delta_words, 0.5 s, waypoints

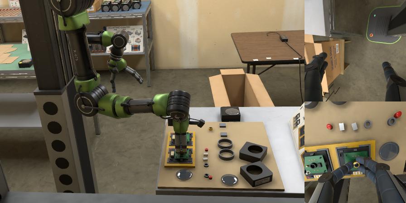R 60 775 1135, 0 100 0, -11 0 -99, 5, tips 0 -12 145, 12 10 147, -12 11 147. L -171 731 1646, 33 94 -4, -94 34 11, 126, tips 0 75 145, 12 -74 147, -12 -74 147. Base. Camera 1762, -3 45 89, 100 6 0

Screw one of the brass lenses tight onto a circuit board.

R right 1 down 2 near 2 cw 61 close 5t500508497i500493498m500493497 L right 0 tipaway 0 B500500500
